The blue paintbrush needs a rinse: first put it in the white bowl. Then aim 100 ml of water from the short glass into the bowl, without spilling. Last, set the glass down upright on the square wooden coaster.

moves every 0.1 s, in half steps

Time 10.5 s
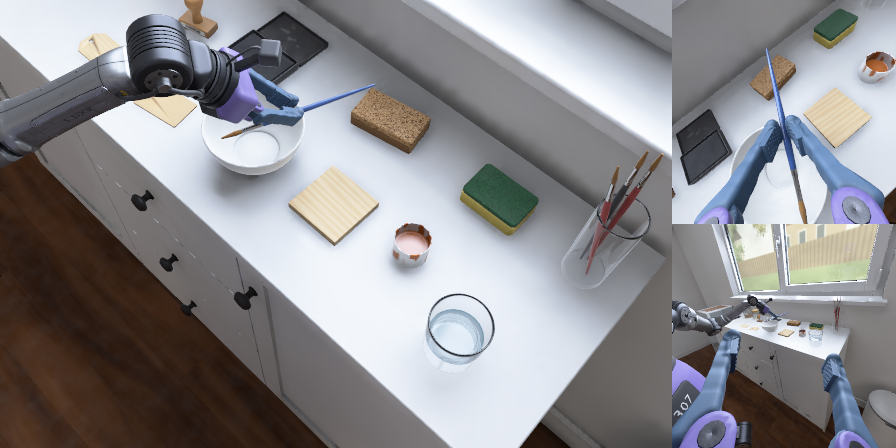C560 R489631213510507599592536488100e440687126 L490680401565571526536501407007e383673368

L497490553502472496500
L497492538502480496500
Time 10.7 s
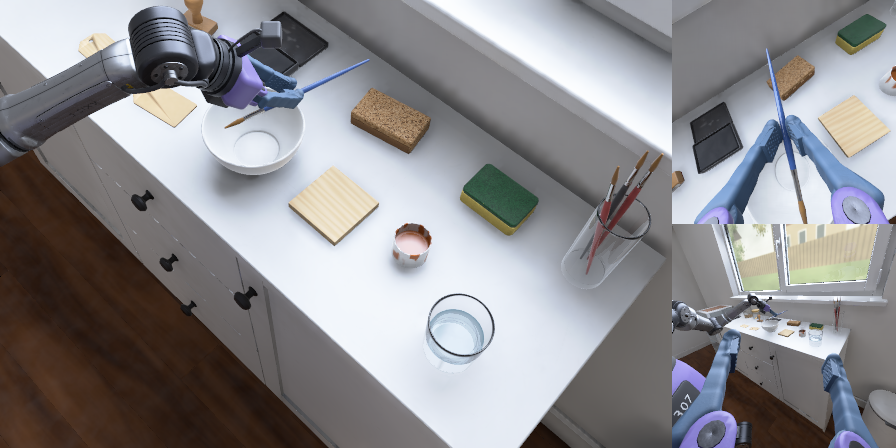C560 R490631213510507599592536488100e440687126 L490679407563570534546501411007e384672368

L498494524500488498500
L499498512
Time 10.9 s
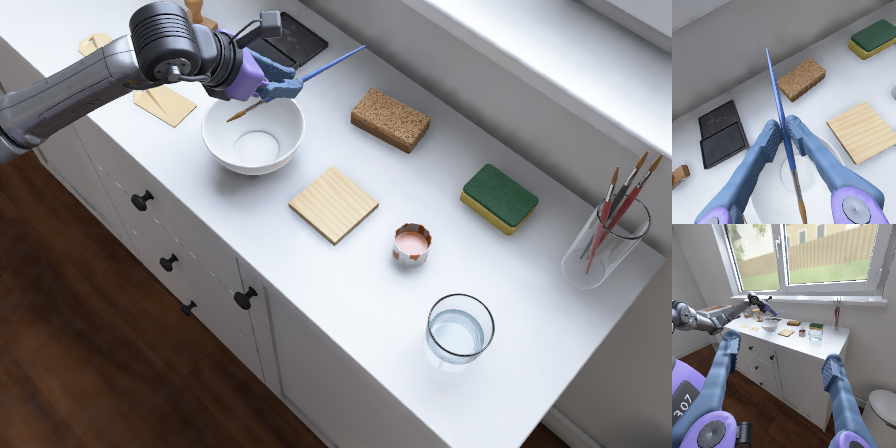C560 R490631213510507599592536488100e440687126 L489678410562569537551500414007e385672368

hold
hold
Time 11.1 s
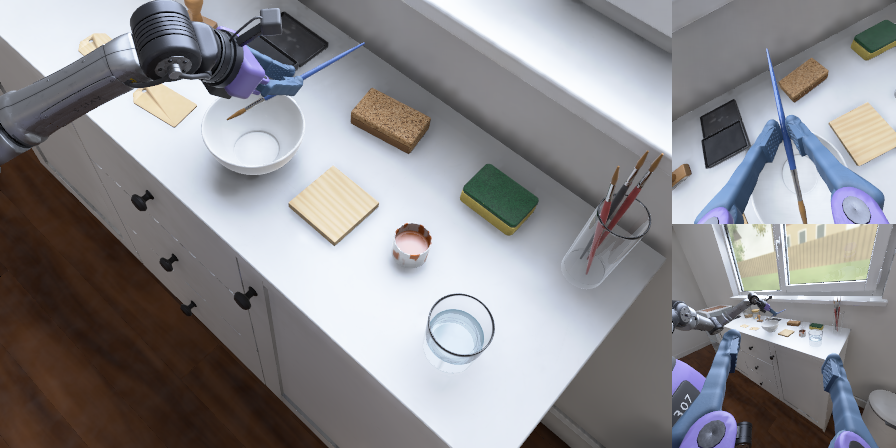C560 R490631213510507599592536488100e440687126 L489678410562569537551500414007e385672368

L500500498
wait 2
L500508498504500496500
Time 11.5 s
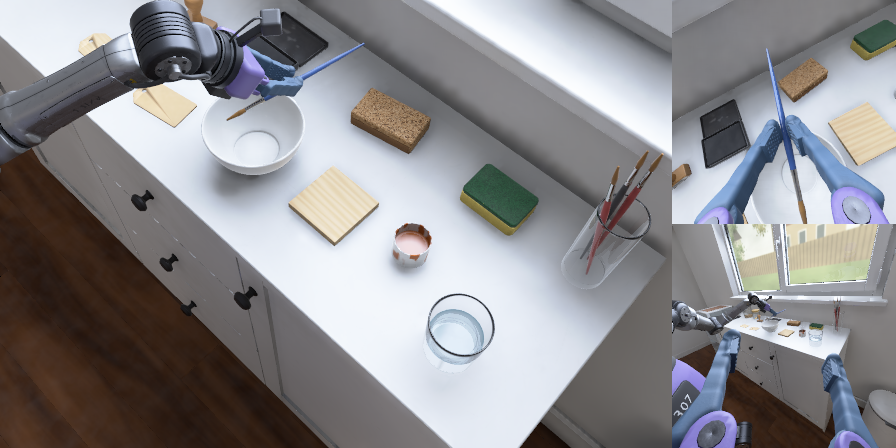C560 R490631213510507599592536488100e440687126 L489678410562569537551500414007e385672368

L498516498507500489500
L494526497511500483500
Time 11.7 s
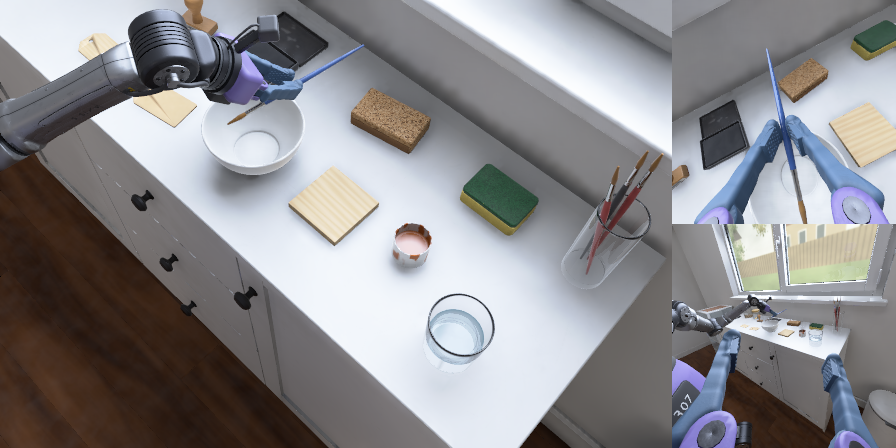C560 R490631213510507599592536488100e440687126 L489680410564566539551501414007e383675366

L491532495512500477500
L490538495512498477500
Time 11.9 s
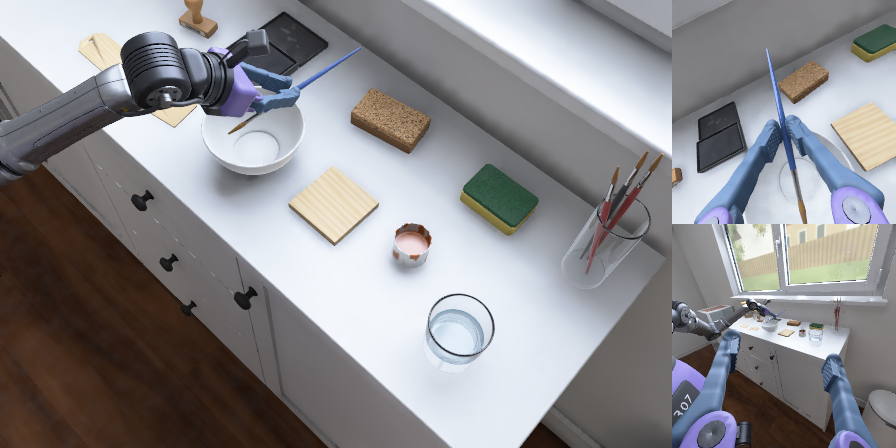C560 R490631213510507599592536488100e440687126 L488684409570559541551500414007e379681361

L491538495512500481500
L496534496509500487500
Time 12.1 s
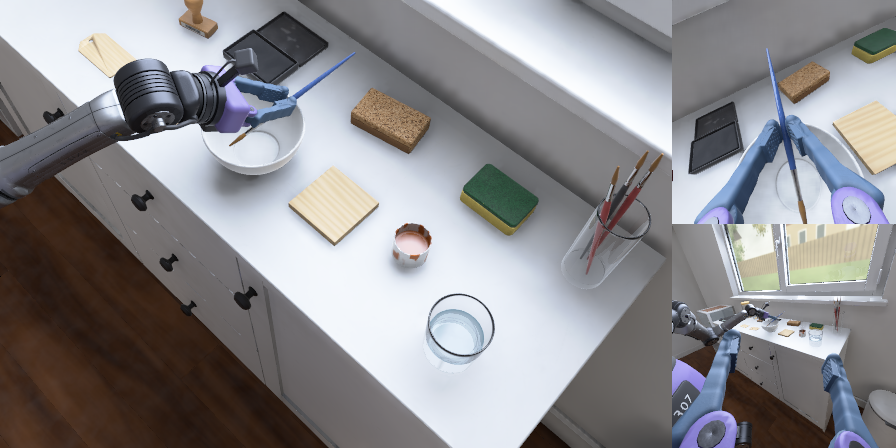C560 R490631213510507599592536488100e440687126 L487688408574551544551501414007e376686356

L498530498503500492500
L498524498
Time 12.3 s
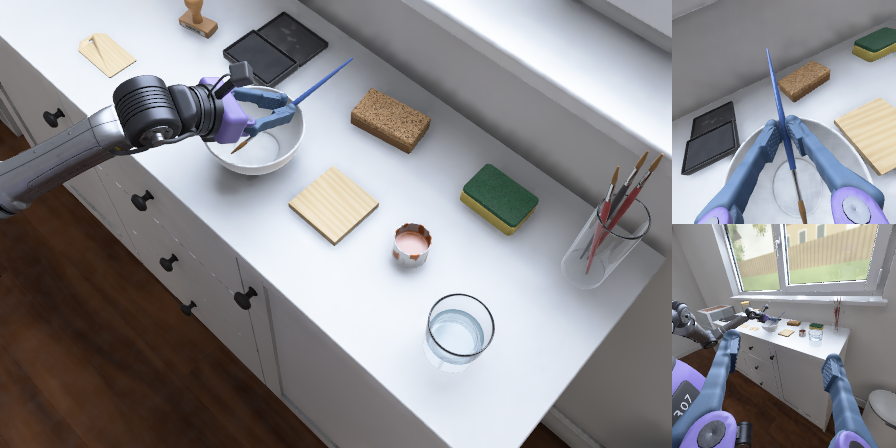C560 R490631213510507599592536488100e440687126 L487691408575548545551500414007e375689353

L498516500500500500522
L500506500
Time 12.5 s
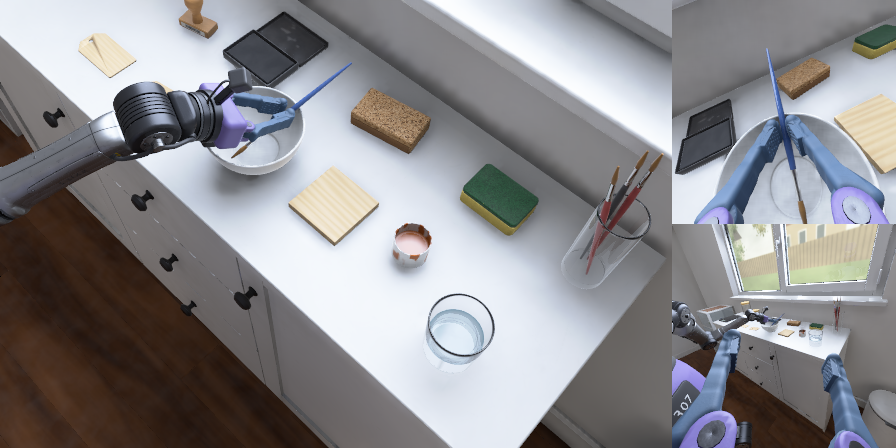C560 R489631213510507599592536488100e440687126 L487693408575548545551500414007e375689353

hold
hold
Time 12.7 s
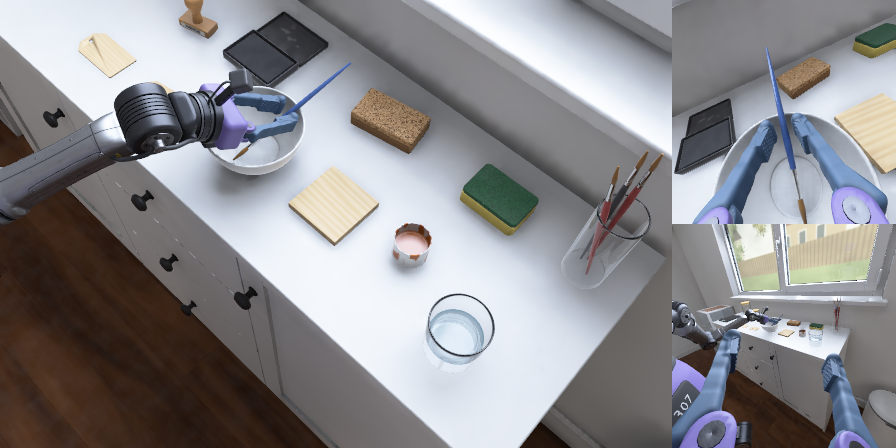C560 R490631213510507599592536488100e440687126 L487693408575548545551500414029e375689352

hold
hold
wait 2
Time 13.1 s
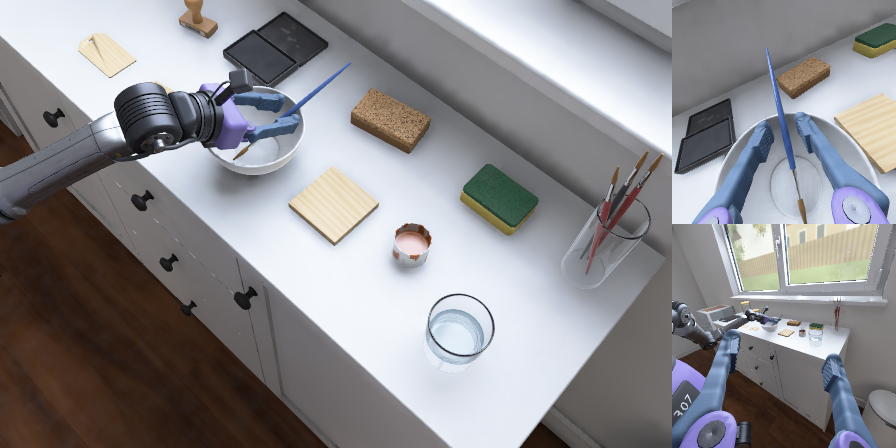C560 R490631213510507599592536488100e440687126 L487693408575548545551500414029e375689352

L500490500500500500503
L500478500500500500508
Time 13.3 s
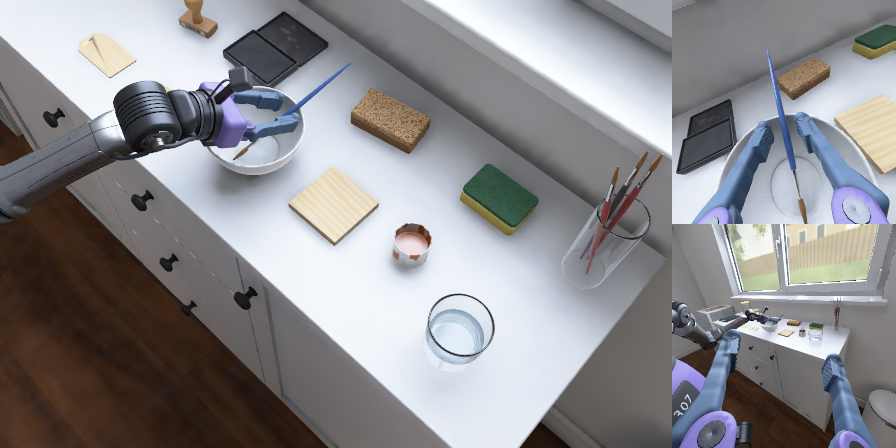C560 R490631213510507599592536488100e440687126 L487692408575548545552500414031e375689353

L502464498
L505454491500502502508
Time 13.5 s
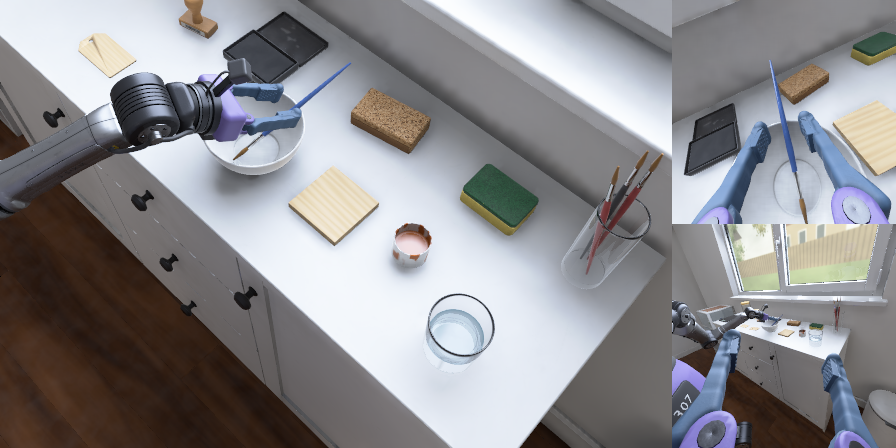C560 R490631213510507599592536488100e440687126 L487687408575548545551500414041e375688354

L512454477500504502500
L521460460498508504508
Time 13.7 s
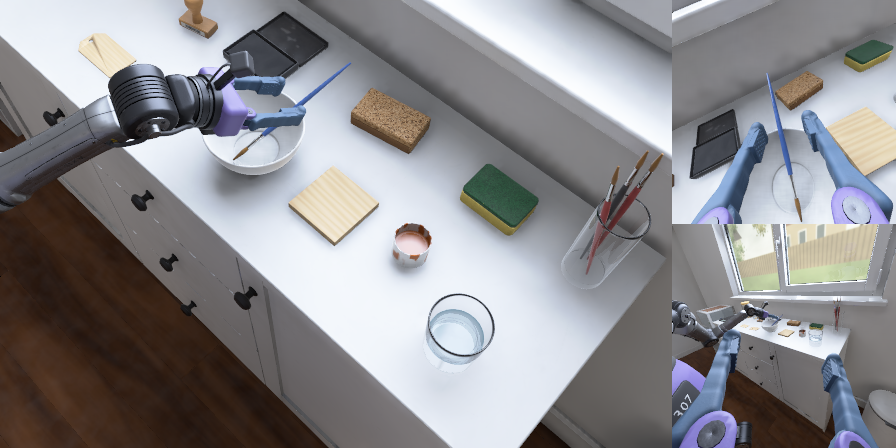C560 R489631213510507599592536488100e440687126 L489683404576549544550501413049e377686356

L531478439499512506500
L539492422499514508508
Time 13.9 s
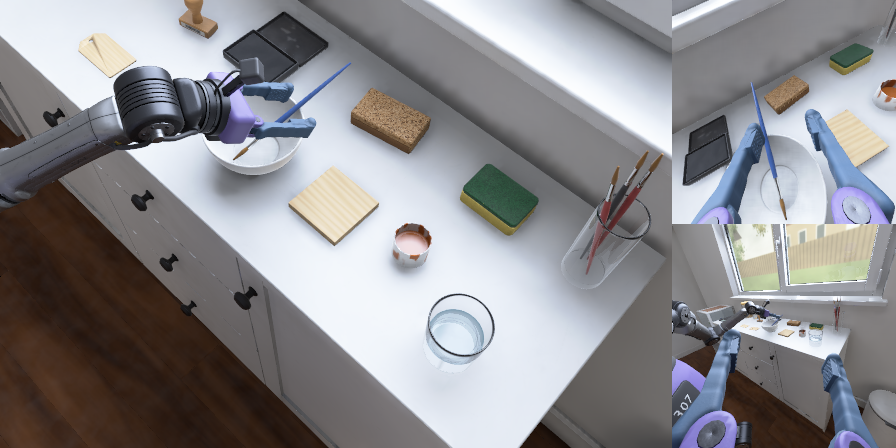C560 R489631213510507599592536488100e440687126 L493681397576551539545502411057e379685358

L543500414497516508500
L544502412497518508508e530484519
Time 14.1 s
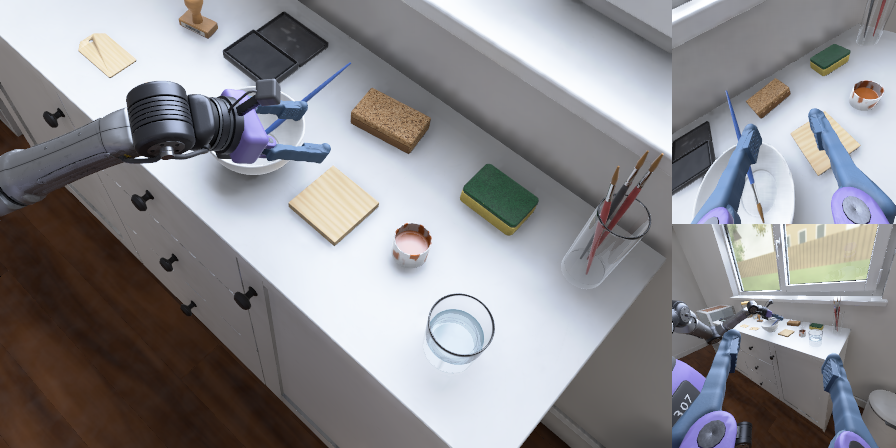C560 R490631213510507599592536488100e440687126 L498681387577554534539502408065e382684359

L544506412497518508500
L544506410497518508508
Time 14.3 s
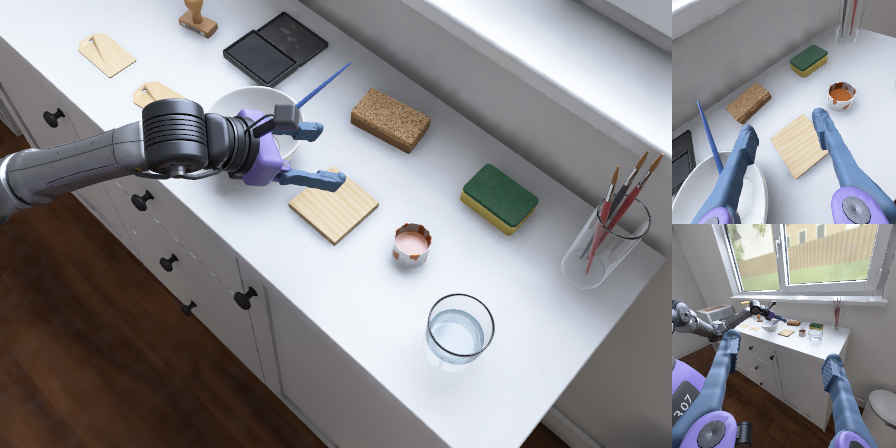C560 R489631213510507599592536488100e441687126 L503681378577557529533502406073e386682361

L544504410497518508500
L544504410497518510508
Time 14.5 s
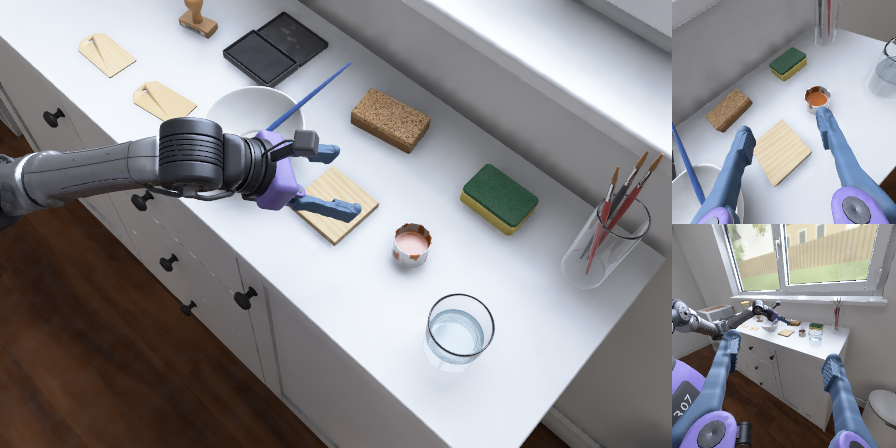C560 R490631213510507599592536488100e441687126 L508682367577560523527502404081e391681363

L544506412497518510500
L544506410497518508508
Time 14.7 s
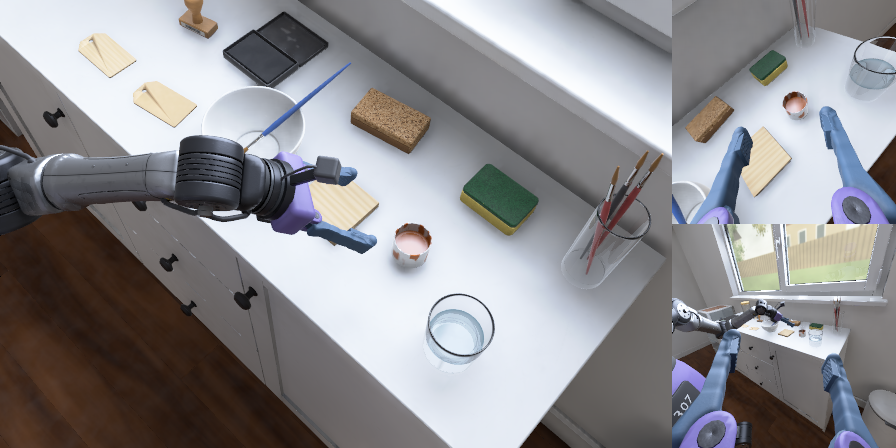C560 R490631213510507599592536488100e441687126 L513683358575563518521502402089e398680364

L544504410497518508500
L544504410497518508507
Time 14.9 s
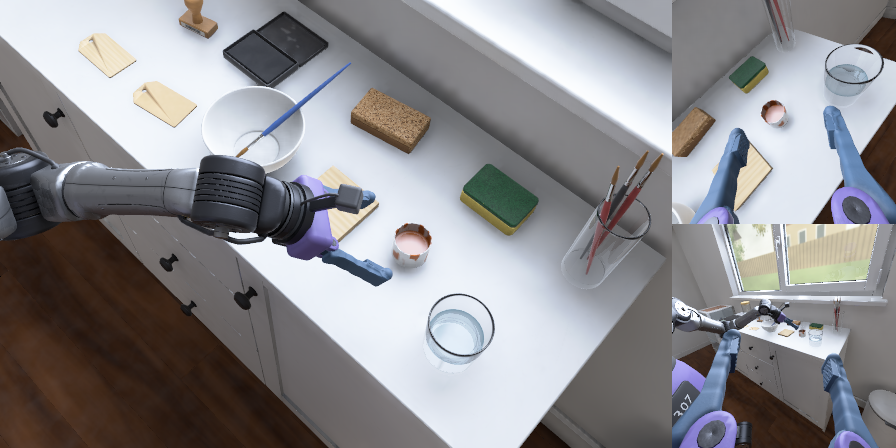C560 R489631213510507599592536488100e441687126 L518683348574566512514502401097e405680363

L544506410497520508500
L542506410497518508500
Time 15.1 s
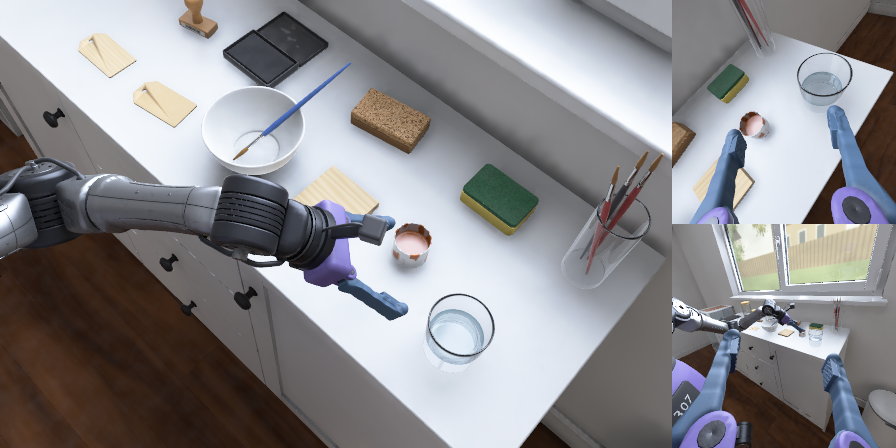C560 R490631213510507599592536488100e441687126 L523684338573568506507502400100e413681360

L537504420497516506500
L532502433499514506500
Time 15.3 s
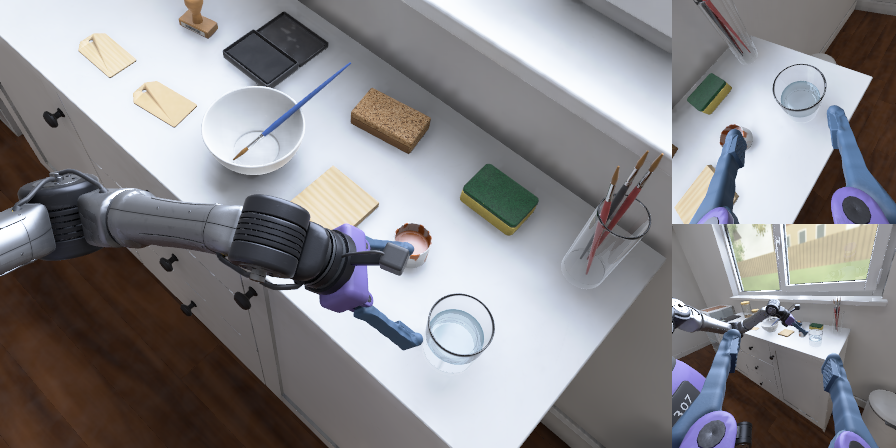C560 R490631213510507599592536488100e441687126 L527684330571570502501501400100e420681356

L524502452498510504500
L515500469498506502500
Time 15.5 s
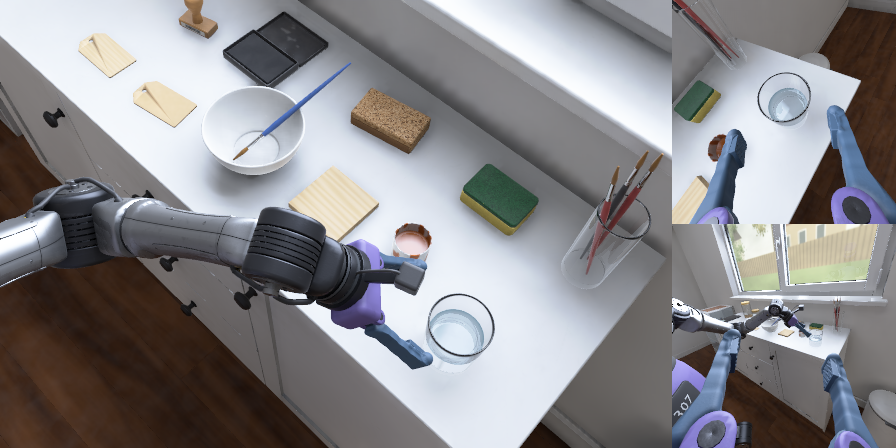C560 R490631213510507599592536488100e441687126 L530684325570571499498500400100e425682354

L507500485
hold
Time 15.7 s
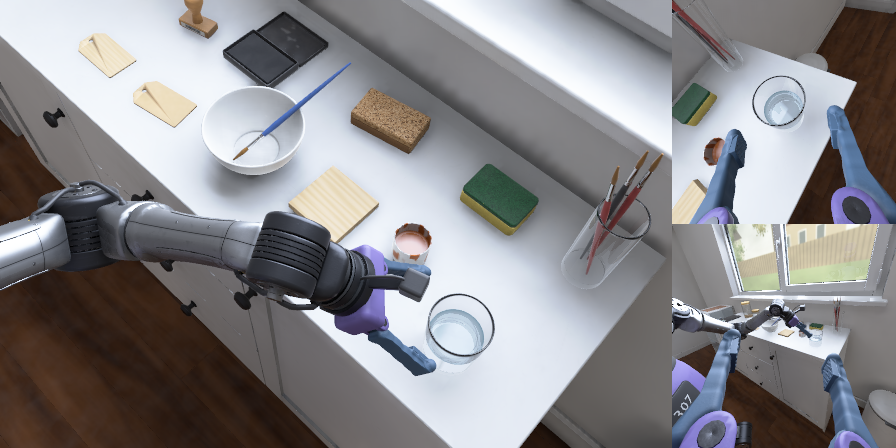C560 R490631213510507599592536488100e441687126 L530684324570572499498500400100e427682353

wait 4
L500500502
hold
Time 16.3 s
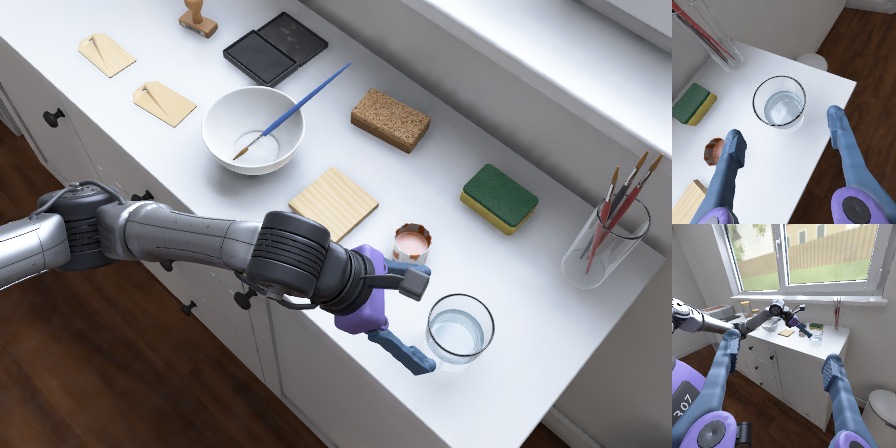C560 R490631213510507599592536488100e441687126 L530684324570572498498500400100e427682353

hold
hold
L506508501
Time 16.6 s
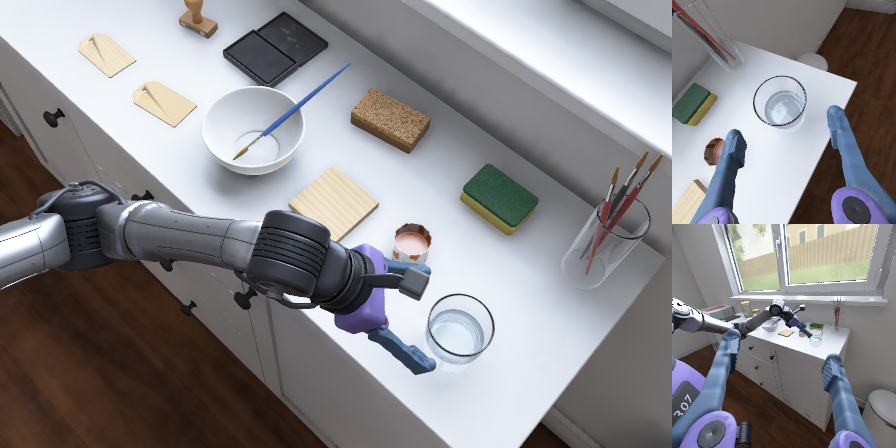C560 R490631213510507599592536488100e441687126 L530684324570572498498500400100e427682353

L514518501
L524528500
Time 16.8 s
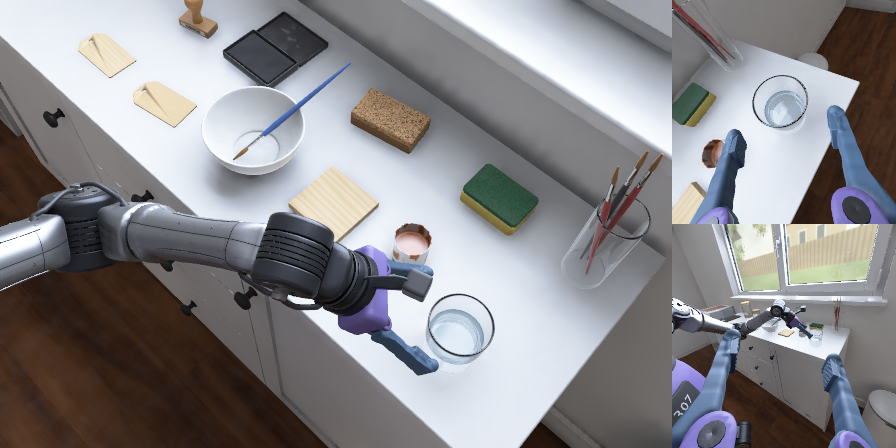C560 R489631213510507599592536488100e441687126 L532686324570572499498500400100e427682352

L534536501
L538540501
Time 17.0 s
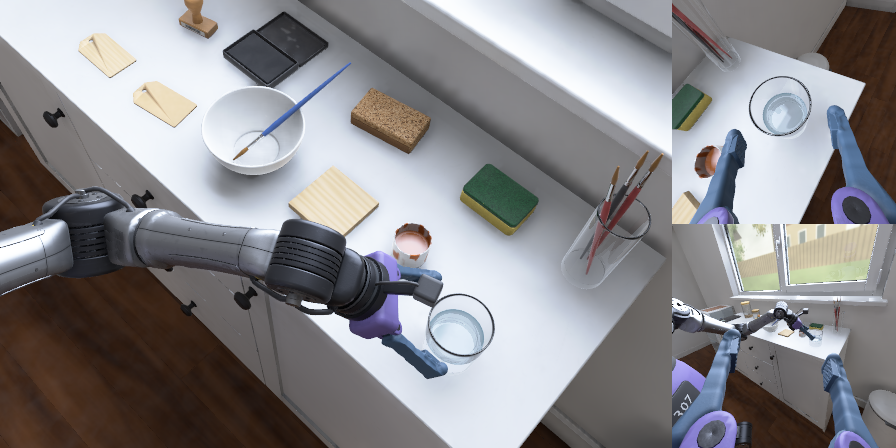C560 R489631213510507599592536488100e441687126 L536690324570572498498500400100e428683350

L538542499
L534536497
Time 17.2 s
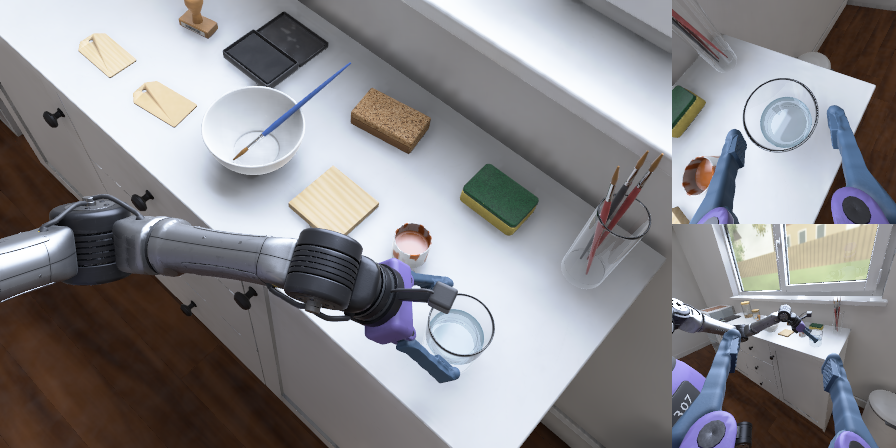C560 R490631213510507599592536488100e441687126 L540695324570572498498500400100e430684348

L528528498
L520518498
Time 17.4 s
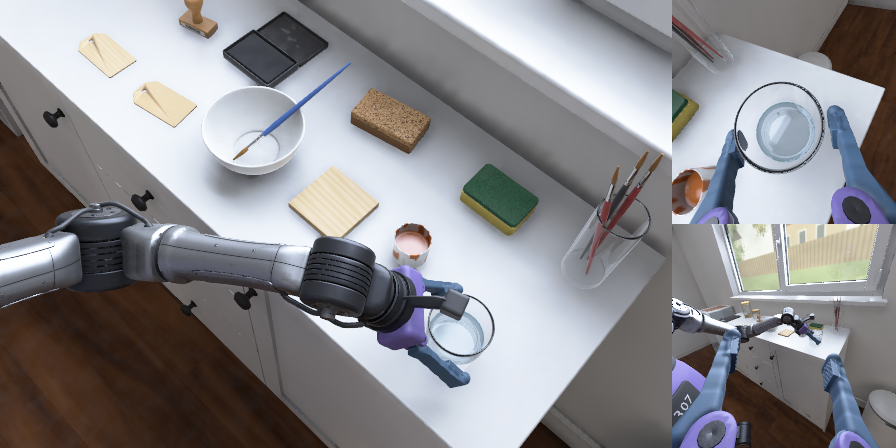C560 R490631213510507599592536488100e441687126 L543698324570572498498500400100e432684346

L510512501
L504506500
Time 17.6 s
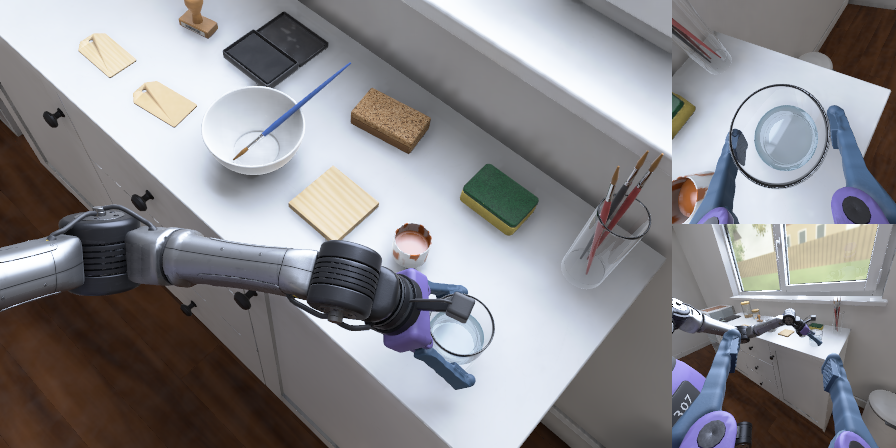C560 R490631213510507599592536488100e441687126 L545699324570572498498500400100e433685346

hold
hold
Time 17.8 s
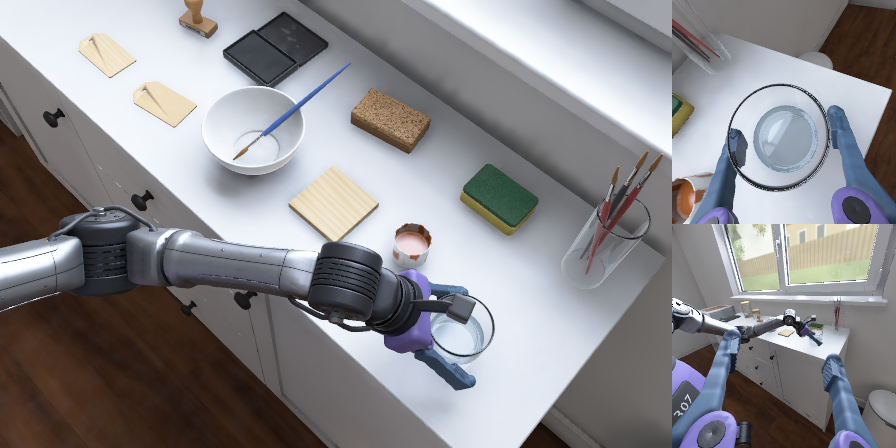C560 R490631213510507599592536488100e441687126 L545700324570572498498500400100e433685345

L500500500500500500460
L500500500500500500460
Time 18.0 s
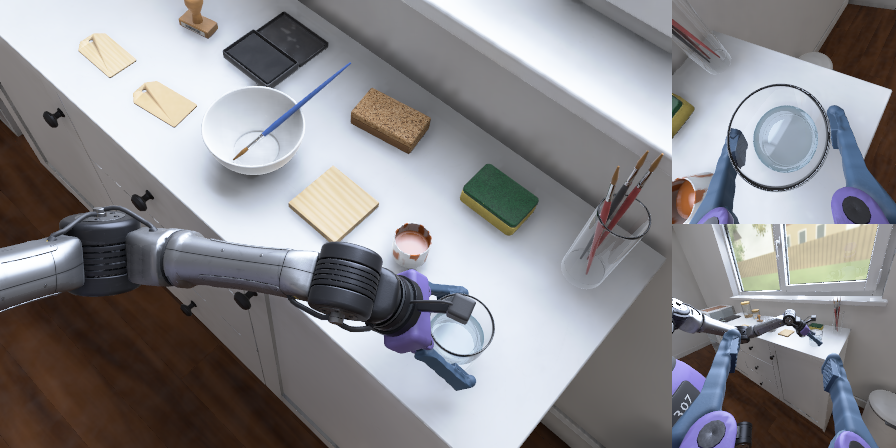C560 R490631213510507599592536488100e441687126 L545700324570572498498500400099e433685345

L500500500500500500460
L500500500500500500460
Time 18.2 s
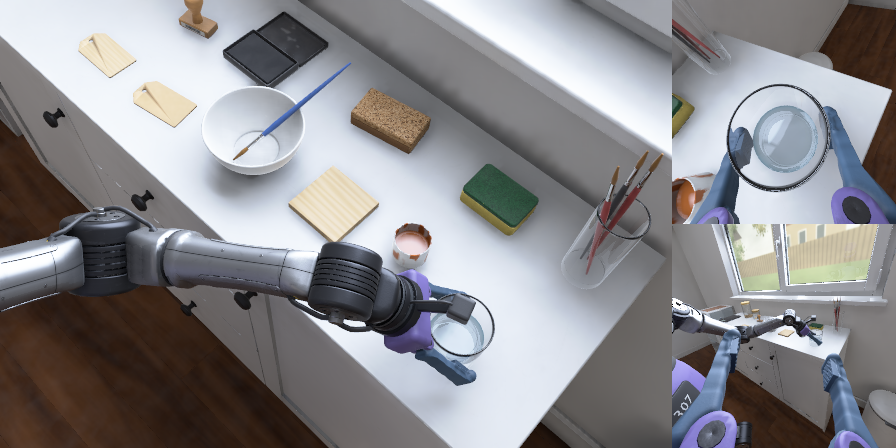C560 R490631213510507599592536488100e441687126 L545700324570572499498500400086e433685345

L500500500500500500490
L500500502500500500490
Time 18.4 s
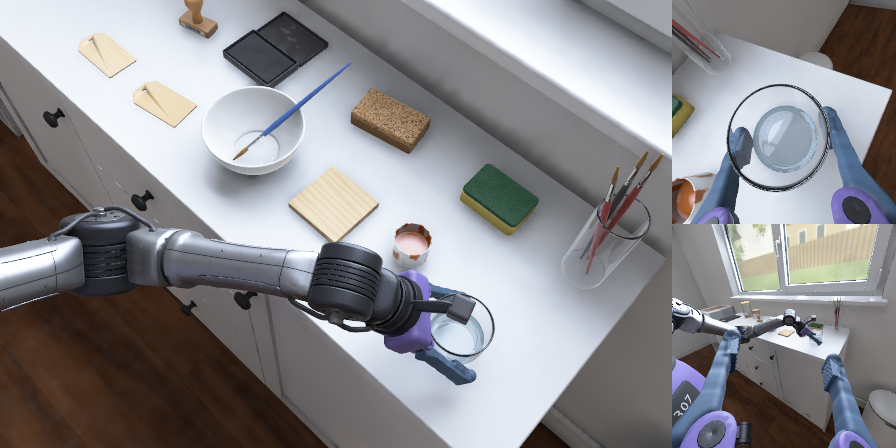C560 R490631213510507599592536488100e441687126 L545700324570572499498500400085e433685345

L500500500500500500490
hold
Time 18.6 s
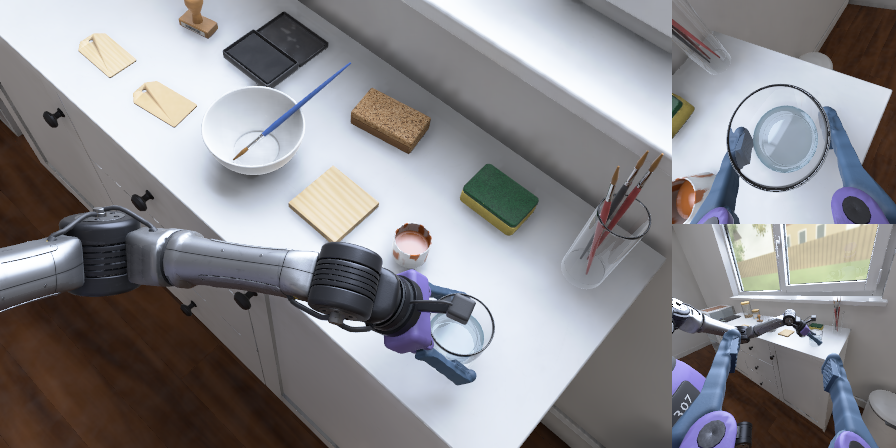C560 R490631213510507599592536488100e441687126 L545700324570572499498500400085e433685345

hold
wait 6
L500494500
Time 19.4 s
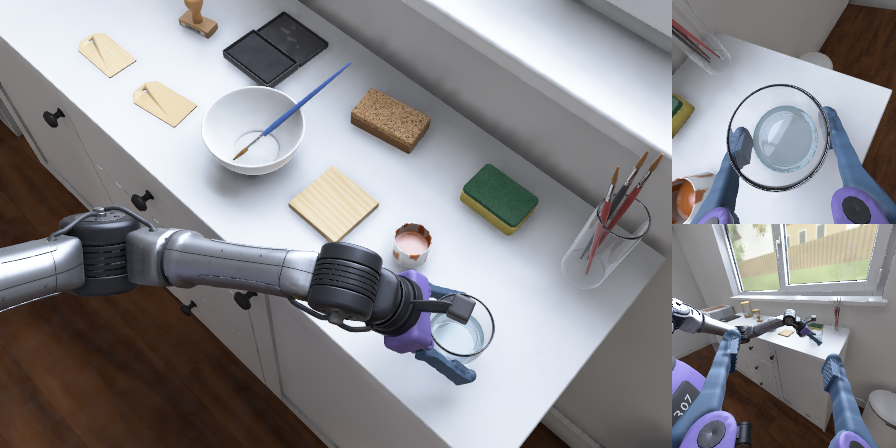C560 R490631213510507599592536488100e441687126 L545700324570572499498500400085e433685345

L500488500
L496478502498500500500
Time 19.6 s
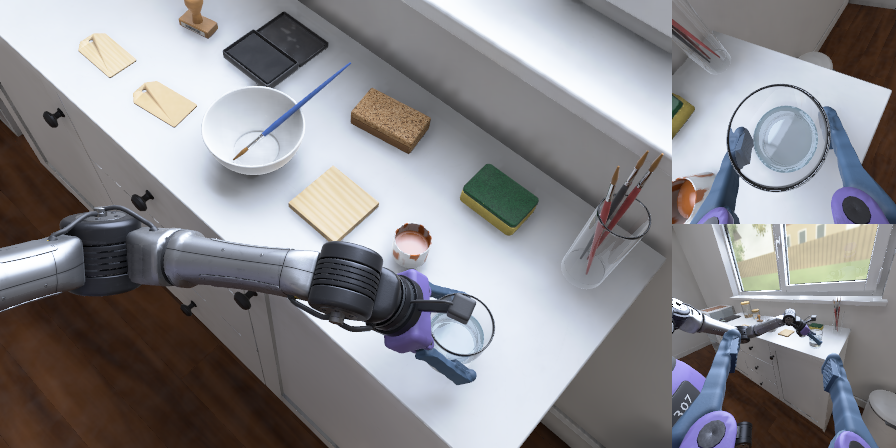C560 R490632213510507599592536488100e441687126 L545699324570572499498500400085e433685346

L491470509498496500500e500498502
L485464515498492500500
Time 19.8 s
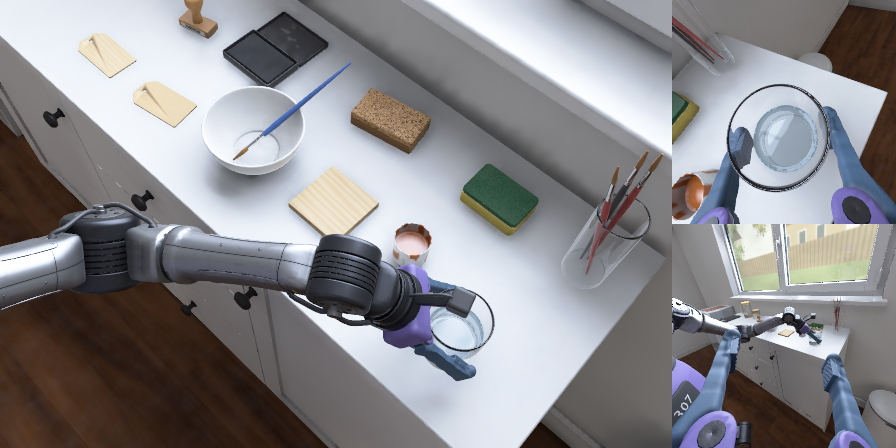C560 R490631213510507599592536488100e441687126 L544696325570572499499499400085e433684346

L478460522496488500500
L467456533494484501500
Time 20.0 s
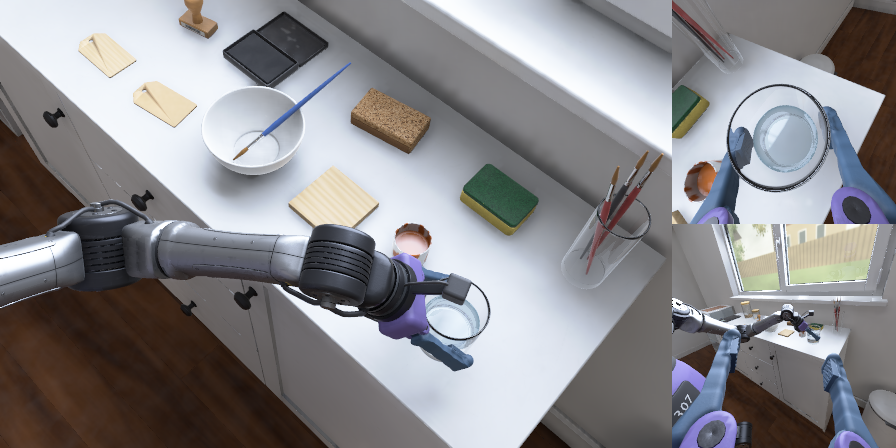C560 R490631213510507599592536488100e441687126 L542692327569572501503498400085e432684347

L460456542492482501500
L454464546490478501500
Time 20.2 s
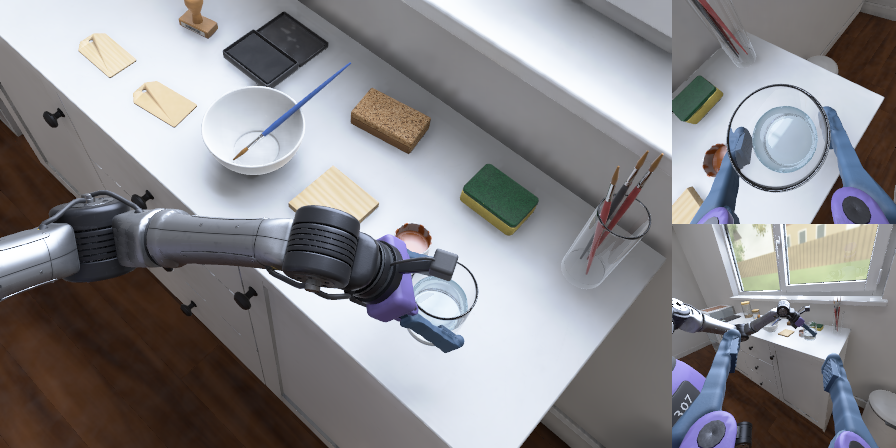C560 R490631213510507599592536488100e441687126 L537688332569572503510495401085e430683350

L446472553490474501500
L443478557490474501500
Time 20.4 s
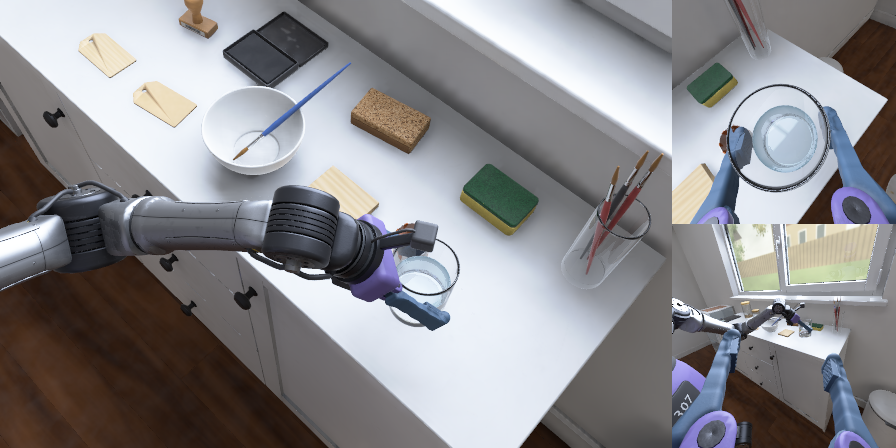C560 R490631213510507599592536488100e441687126 L531684337569572507520491402085e425682353

L443482559490474501500
L441488559490472503500
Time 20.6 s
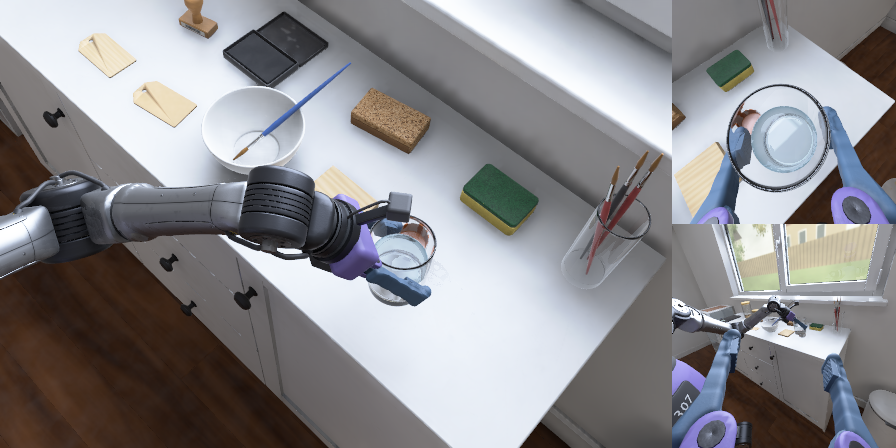C560 R490631213510507599592536488100e441687126 L525682344568573511529487405085e420682356

L439492560490472503500e453504516
L439494562490472501500
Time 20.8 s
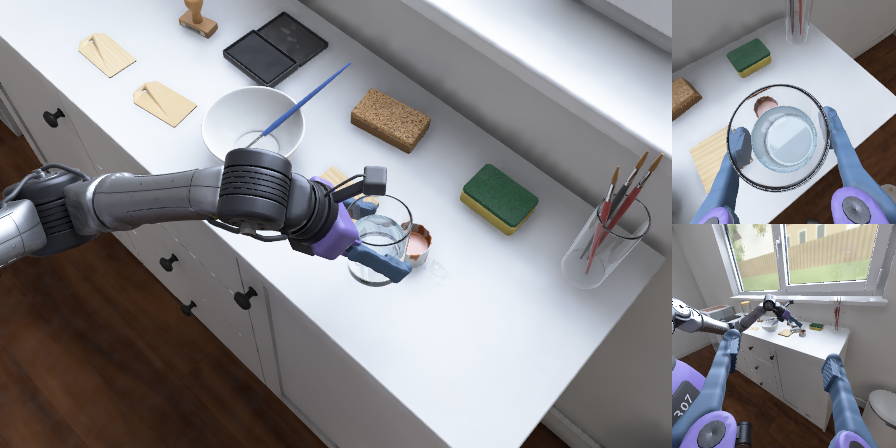C560 R490631213510507599592536488100e441687126 L518682350566574515539483409085e415682358

L439496562490472501500
L439496562490474503500
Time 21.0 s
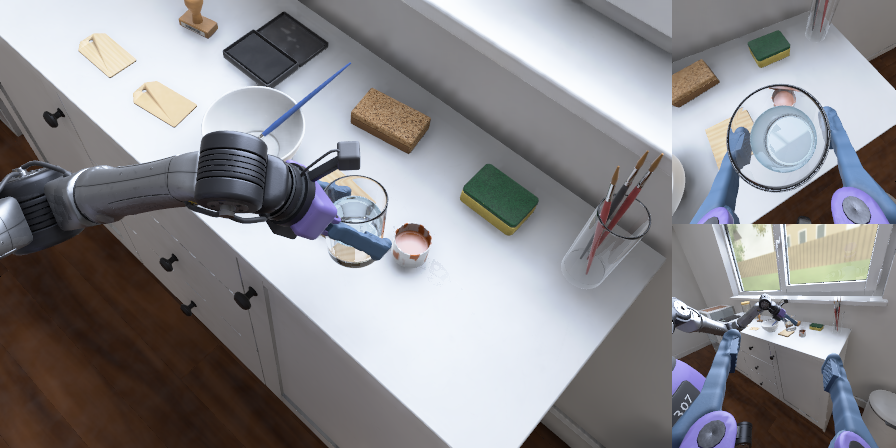C560 R490631213510507599592536488100e440687126 L511681357564574519548480415085e409683360

L439494562488474503500
L439492562490472501500
